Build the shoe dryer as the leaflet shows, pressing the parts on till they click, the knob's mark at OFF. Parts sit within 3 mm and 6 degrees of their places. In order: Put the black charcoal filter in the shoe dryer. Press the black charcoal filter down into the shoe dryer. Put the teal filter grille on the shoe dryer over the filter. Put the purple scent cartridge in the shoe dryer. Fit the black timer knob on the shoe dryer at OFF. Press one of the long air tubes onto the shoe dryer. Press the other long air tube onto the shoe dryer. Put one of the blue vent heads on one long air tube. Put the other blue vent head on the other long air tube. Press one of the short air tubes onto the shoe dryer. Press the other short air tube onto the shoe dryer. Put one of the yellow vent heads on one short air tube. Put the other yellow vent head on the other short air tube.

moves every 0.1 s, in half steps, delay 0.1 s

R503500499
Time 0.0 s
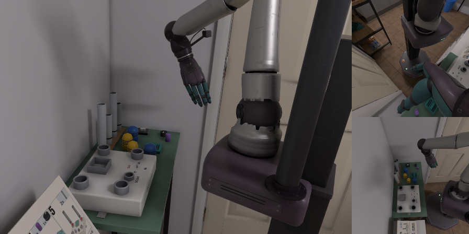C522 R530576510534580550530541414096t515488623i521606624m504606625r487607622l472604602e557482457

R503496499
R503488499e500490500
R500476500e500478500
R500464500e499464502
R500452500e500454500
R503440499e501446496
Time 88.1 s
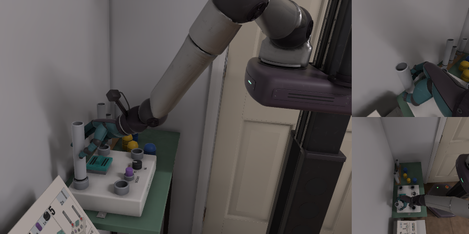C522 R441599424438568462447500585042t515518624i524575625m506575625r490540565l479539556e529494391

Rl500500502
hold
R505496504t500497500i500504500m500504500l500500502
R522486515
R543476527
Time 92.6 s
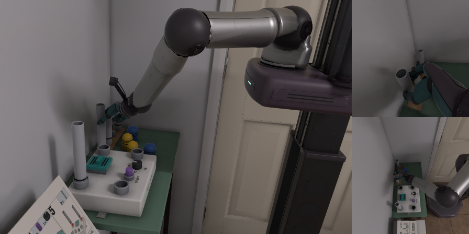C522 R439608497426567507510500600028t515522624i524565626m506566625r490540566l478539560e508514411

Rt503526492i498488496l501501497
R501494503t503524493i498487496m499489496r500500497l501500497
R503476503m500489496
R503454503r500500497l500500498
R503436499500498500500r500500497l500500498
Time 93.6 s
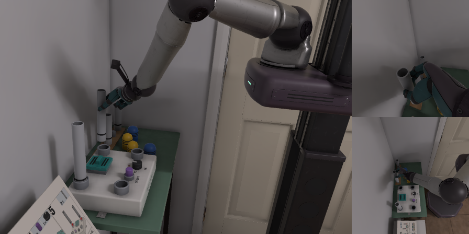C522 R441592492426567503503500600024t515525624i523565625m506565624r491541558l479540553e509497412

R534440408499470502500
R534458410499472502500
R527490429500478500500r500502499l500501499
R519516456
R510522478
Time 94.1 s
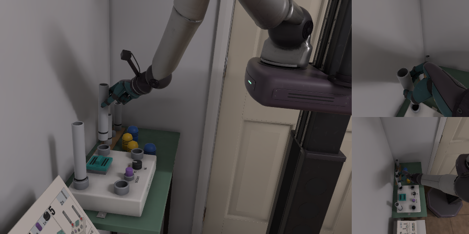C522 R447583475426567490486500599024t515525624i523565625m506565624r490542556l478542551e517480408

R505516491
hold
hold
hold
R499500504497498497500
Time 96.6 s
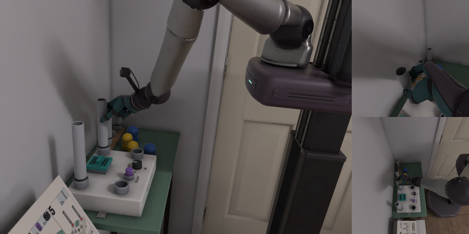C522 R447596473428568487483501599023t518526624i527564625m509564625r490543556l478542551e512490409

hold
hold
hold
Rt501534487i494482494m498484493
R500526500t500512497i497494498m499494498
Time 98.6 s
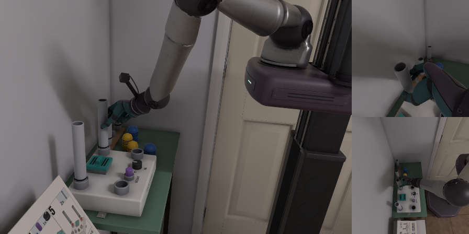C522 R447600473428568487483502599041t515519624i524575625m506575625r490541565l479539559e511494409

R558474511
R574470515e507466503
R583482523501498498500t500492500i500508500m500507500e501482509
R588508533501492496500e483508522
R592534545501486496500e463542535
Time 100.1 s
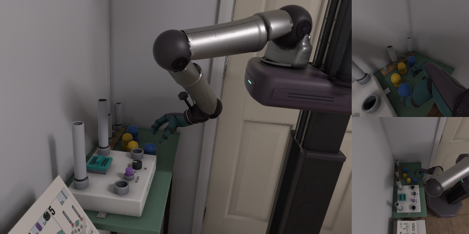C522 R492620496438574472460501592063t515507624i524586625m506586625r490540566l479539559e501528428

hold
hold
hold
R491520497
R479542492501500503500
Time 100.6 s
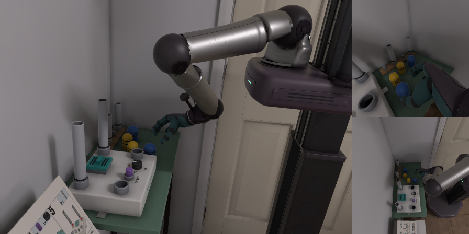C522 R493621496439574472459501591063t515507624i524586625m506586625r490540566l479539559e501530429

R472560490
R470564489e508530501
R473558488e509528499
R478548490e507522498
R486532493e504514500
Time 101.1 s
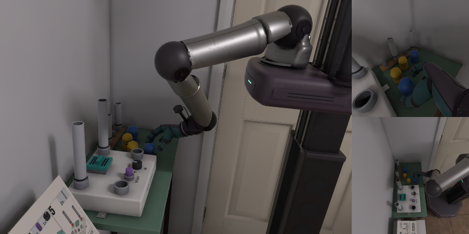C522 R487632494438574472459500591063t515507624i524586625m506586625r490540566l479539559e502535430

Re502506501
hold
hold
hold
Rt500507500i500495500m500495500
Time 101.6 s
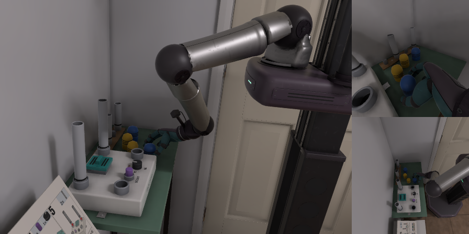C522 R486635493438574473459500591063t515507624i524586625m506586625r490540566l479539559e502536430

hold
Ri500495500
Rt500504500i500495500m500495500
Rt500504500i500495500
Rt500504500i500495500m500496500
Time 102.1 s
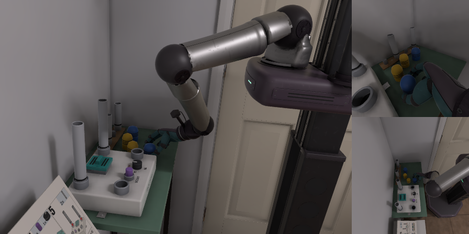C522 R486635493438574473459500591049t515515624i524579625m506579625r490540566l479539559e502536430

Rt500504500i500495500m500496500
Rt500499500i500495500m500496500
Ri499500500m500501500
Rt500510499i499496499m500497499r500500499l500500499
Rt501522496i499493498m500493498r500500497l500500497
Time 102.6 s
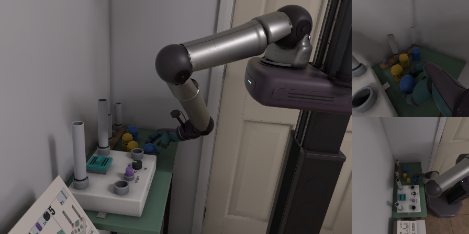C522 R486635493438574473459500591045t515515624i524575625m506576625r490540566l479539559e502536430

Rt502527494i499488498m500489497l501500497
R501494503m500489497r500500497
R502474501t502525494i499486498m500487497r500500497l501501497
R501446498e495462485
R500416489500498500500r500500497e493434474
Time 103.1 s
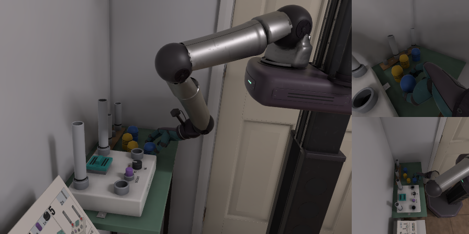C522 R486633493438574472459500591041t515519624i524575625m506575625r490540561l479539555e502536430

R499392480500496500500r500500497l500500498e496416464
R497376473498494499500e498396459
R497366467498494499500e505382457
R496360464499494502500r499501498l500501498
R497358463499492502500e521364456
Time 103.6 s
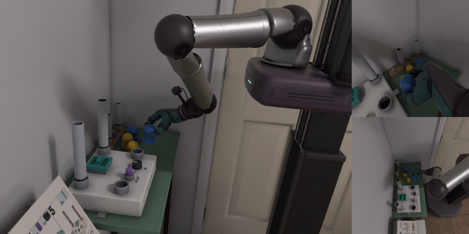C522 R485610489440574471456500590041t515519624i524574625m507575625r491540558l479540553e502519423

R496358464499492502500e532362459
R498360465498492499500t503525494r500502499l500501499e544354461
R498360465498492499500e558344466
R498358465e577334471
R497358463499494502500e595326480
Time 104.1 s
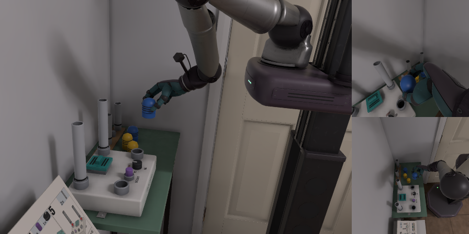C522 R484582481442574467451500587041t515519624i524574625m507575625r490542556l478542551e508490415

R497360463499494502500e619322489
R491364454499492502500e646324497
R484374445498492499500e667334505
R468396424498492499500
R451424407498492499500
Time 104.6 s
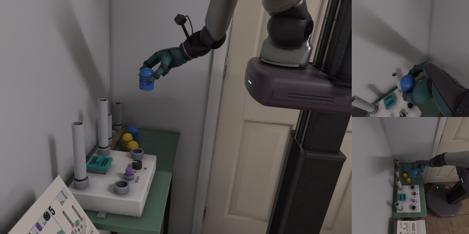C522 R481555471443574464447500585041t515519624i524574625m507575625r490542556l478542551e533455412

R436454391500492500500
R428476384500492500500e577496458
R423490380500492500500e553518449
R422496377499494502500
R421498379499494502500
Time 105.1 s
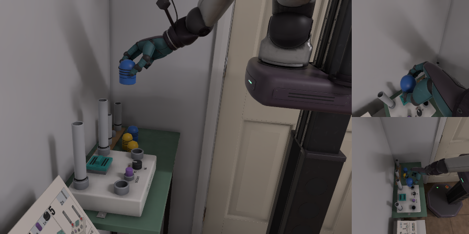C522 R468547449445574461443501582041t515519624i524574625m507575625r490542556l478542551e555445408

R422502383499494502500
R417522396500492500500
R412546416500492500500
R411572446500492500500e422580464
R419590472500492500500e411590469
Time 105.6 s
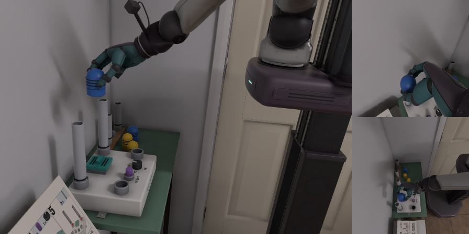C522 R452551427447574459439500579041t515519624i524574625m507575625r490542556l478542551e555453399

R441588491e422586475
R465578502e444576479
R486550503e467550486
Re484528492
R501508503
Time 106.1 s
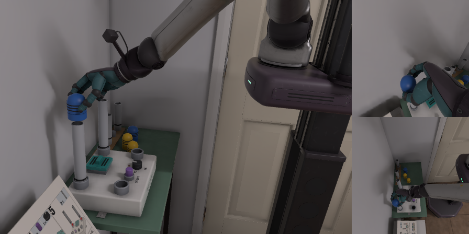C522 R442567424448574457437500577041t515519624i524574625m507575625r490542556l478542551e541468394

hold
hold
hold
R504500501
R504504501503500499500
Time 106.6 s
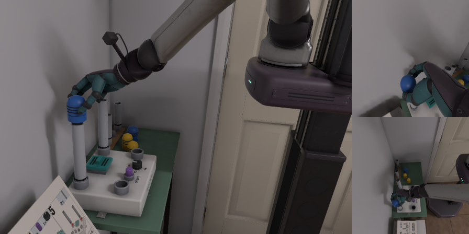C522 R442567425448574457437500577041t515519624i524574625m507575625r490542556l478542551e541469393

R504508501
R502512501
R502516501
R502520501
R503522503
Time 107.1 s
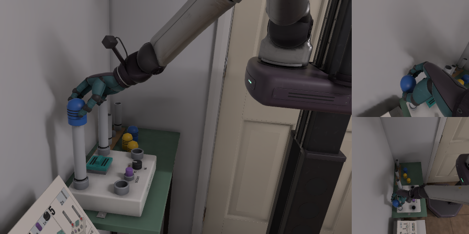C522 R442570424449575458437500577041t515519624i524574625m507575625r490542556l478542551e540471392

R503522503
R502516501
hold
hold
R502504501
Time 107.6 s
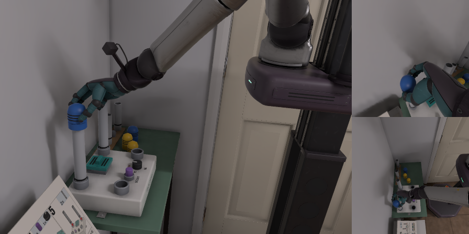C522 R442573425448575458437500577041t517518624i525574625m507575625r490542556l478542551e539475391

hold
R504500501
R502504501t503537487i497481495m499482494e501508496
R502510501t504544483i497477494m498479492r500501500e498518495
R502518501t504546482i497475493m498477492e496522492
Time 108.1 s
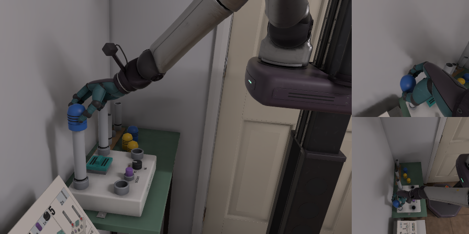C522 R442574425448575458437500577040t517519624i524574625m507575625r490542556l478542551e539475391

R501524503e495526492
R503528503m500477492e492528493
R504532501e492530493
R502528501e494524493
Re493522495
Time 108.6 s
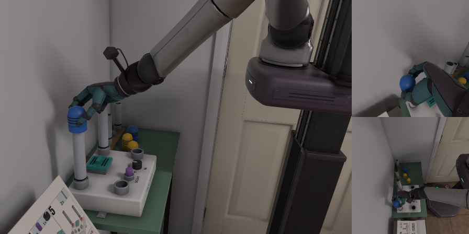C522 R442576425447574458437499577040t520519624i525574625m507573624r490543556l478542551e539479390

hold
R501526498
hold
hold
Rt500536488i497481495m499484495
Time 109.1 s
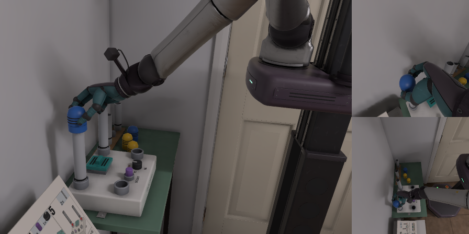C522 R442576425447574458437499577040t520519624i526574625m507573624r490543556l478542551e539480389

Rt499513498i499494499m499494499
Rt500499500i500501500m500501500
Rt499497500i500503500m500503500
Rt498495500i500505500m500504500
Rt496490500i499510500m500510501r500498503l500499504
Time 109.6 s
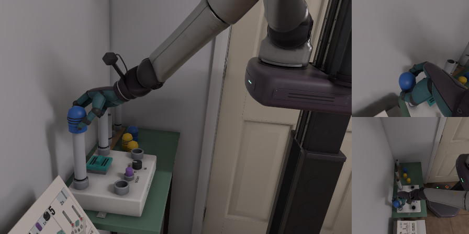C522 R441579425448575458437499577045t521516624i526576625m507576624r490543556l478542551e538481389

Rt495493500i498507500m499511501r500497504l500499503
Rt495497500i498503500m499504501r500499505l501498506
Rt497501500r500499503l500500503
Rl500500503
Rr500500502l500500502
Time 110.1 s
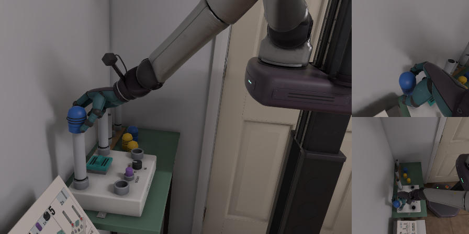C522 R441579424449575458437500577058t516510624i524583625m506584625r490541561l478540556e538481389

Rr500500502
hold
Rr500500502l500500501
Rr500500502
R510488508t499498500i500503500m500503500r500500502
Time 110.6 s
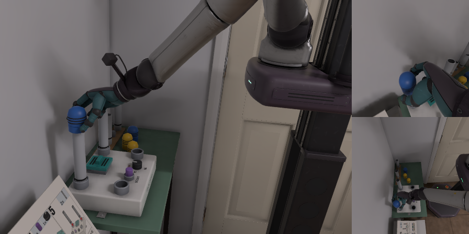C522 R441579424449575458437500577058t516510624i524583625m506583625r490541564l478540558e538481389

R521466518r500500502l501500501
R535448532
R547442545t500499500l501499501
R559452565498504499500e514448520
R568470587497508501500e502466518
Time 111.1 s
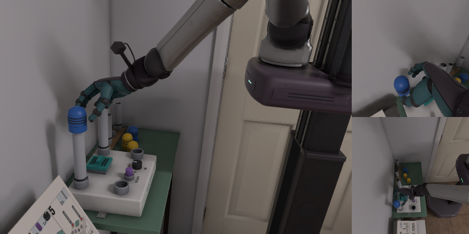C522 R447572430448575458437500577062t515508625i524586625m506586625r490540566l479539560e540474391

R575488607497510501500e485486518
R577502619497512501500e466502522
R575514626499512502500e446520525
R567526630499514502500e429538531
R558538631499514502500e411558537
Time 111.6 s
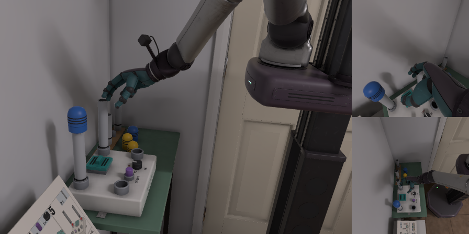C522 R460571451445574461443500582062t515508625i524586625m506586625r490540566l479539560e536471396

R549548631499514502500e401576548
R543556631499512502500e395588559
R540560632499512502500e396598574
R538560632497512501500e401598583
R538562632497514501500e410600592
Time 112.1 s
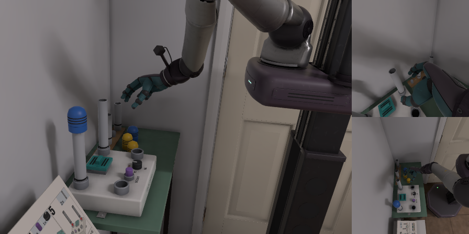C522 R469581478441573466450500587062t515508625i524586625m506586625r490540566l479539560e516486405

R537562631499514502500e421598598
R537562631499514502500e431596605
R537562631499512502500e441596612
R535564630499512502500
R527570628499514502500e464590613
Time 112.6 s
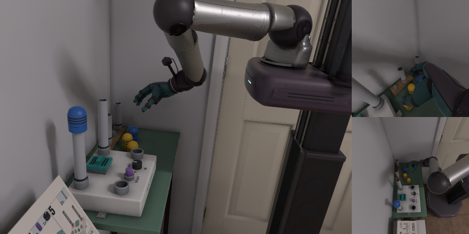C522 R475593504437572471458500591062t515508625i524586625m506586625r490540566l479539560e500505425

R517580621499514502500e477590609
R502592610499514502500e488588596
R486602595500514500500e496580584
R478598577500514500500e503568567
R475586557e505556549
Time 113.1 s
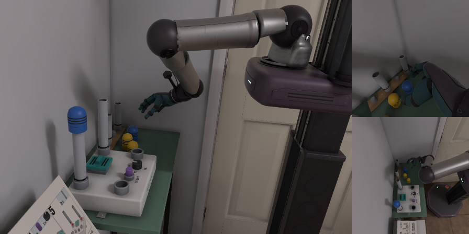C522 R475611527434571476467501594062t515508625i524586625m506586625r490540566l479539560e495523447

R480562537500508500500
hold
R495514509
hold
hold
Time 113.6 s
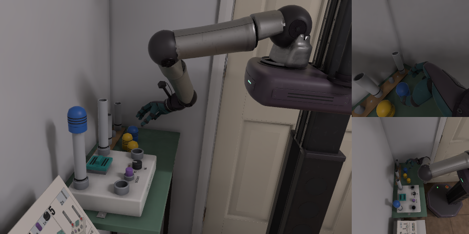C522 R472621533433571479470501596062t515508625i524586625m506586625r490540566l479539560e496531454

hold
R489520496
R478540492502502501500
R468556488e510536495
R466560489e512540496
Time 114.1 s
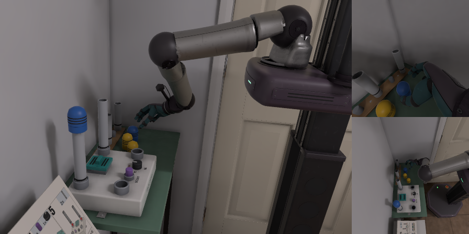C522 R470625533433571479471500596062t515508625i524586625m506586625r490540566l479539560e496532454

R470556489
R478546492
R487530495
hold
hold
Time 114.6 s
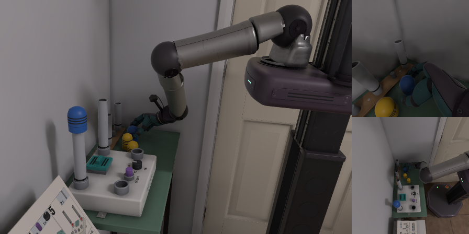C522 R464634531433571480471500596062t515508625i524586625m506586625r490540566l479539560e498538454

hold
hold
hold
hold
hold
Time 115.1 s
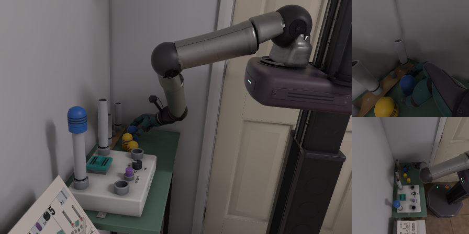C522 R464635531433571480472500596062t515508625i524586625m506586625r490540566l479539560e498539454

hold
hold
Rt500505500i500495500m500495500
hold
Ri500495500m500495500
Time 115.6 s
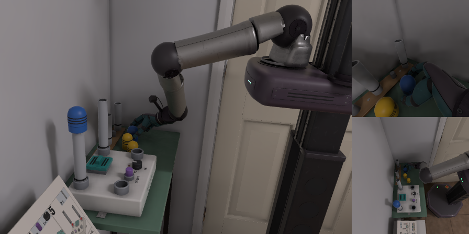C522 R464635531433571480472500596058t515510625i524584625m506584626r490540566l479539560e498539454

Rt500504500i500495500m500495500
Rt500504500i500495500m500495500
Rt500504500i500495500m500495500
Rt500504500i500495500m500495500
Rt500504500i500495500m500495500
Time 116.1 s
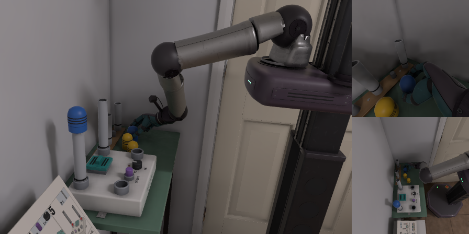C522 R464635531433571480472500596045t515516625i524576625m506576626r490540566l479539560e498539454

Rt500501500i500499500m500499500
Rt501511498i499496499m500496498r500500498l500500499
Rt501521496i499492498m500492497r500500497l500500497
Rt502527494i498488498m500488496
R501484498r500500497l501500497
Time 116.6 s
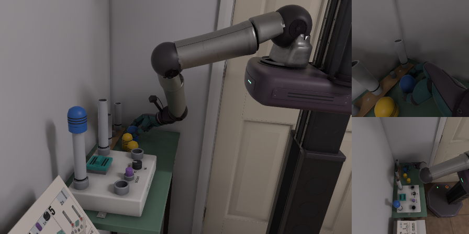C522 R464635531433571480472500596042t515518624i524575625m506575625r490540564l479539558e498539454

R501460498t502526493i499486497m499486496r500500497l501501497
R500426494t502526494e486448480
R498398489r500500497l500500498e484428468
R497376480r500500497l500500498e484404458
R495362474499498502500e486390456
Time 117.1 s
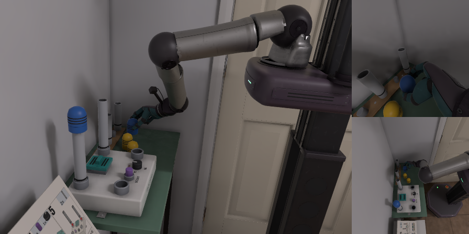C522 R464623530433571480472500596041t515518624i524574625m506574625r491540560l479540554e496532451

R493354472r499501497l500501498e492380459
R495352473
R493352472e508368456
R495350473r500501499l500501499e517366453
R495350473e528364455
